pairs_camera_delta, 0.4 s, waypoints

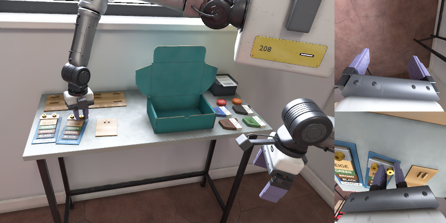R -336 14 957, -9 83 55, 83 -24 50, 22. L 236 159 586, -24 80 55, 16 -53 84, 94. Base. Camera 1395, 8 -83 -54

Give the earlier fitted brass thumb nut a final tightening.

R: position x=+1 y=-6 z=-3 grip=-1 | L: position x=+0 y=+0 z=+0 | base forward=+0 left=+0 turn_left=+0.0
